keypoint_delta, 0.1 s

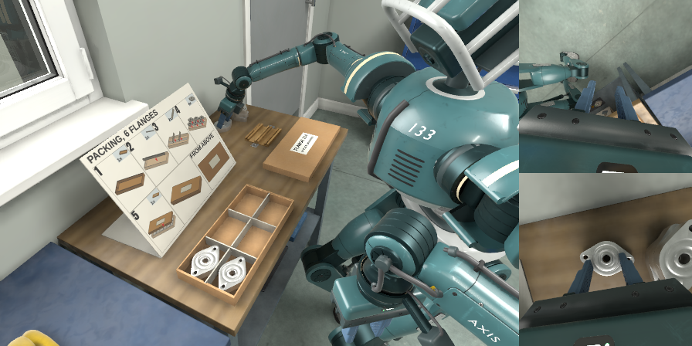R -136 646 1109, -37 91 16, 41 0 91, 48. L 159 499 236, 0 100 0, -98 0 -21, 36. Base. Camera 679, 0 63 78, 100 0 0

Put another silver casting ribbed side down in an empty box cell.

R510497494501501492506502500 L500500500 B500500500
